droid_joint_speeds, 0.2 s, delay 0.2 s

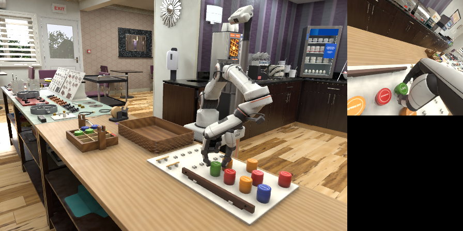R joints -51 49 55 -68 103 74, 601 461 847, 0 0 -100, 66 -75 0, 20, tips 21 37 176, 22 95 178, 9 62 98, -14 57 88, -30 56 80. Torso joints 374. Base. Camera 1314 938 1248, -68 -69 -25, -72 70 3

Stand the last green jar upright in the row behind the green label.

[0.00, -0.04, -0.24, -0.14, 0.31, -0.31, 0.96, 0.000, 0.000, 0.000, 0.000, 0.000, 0.000, 0.000, 0.000, -0.013, 0.001, 0.003, -0.012, 0.000, 0.001, -0.006, 0.000, 0.000, 0.000, 0.00]
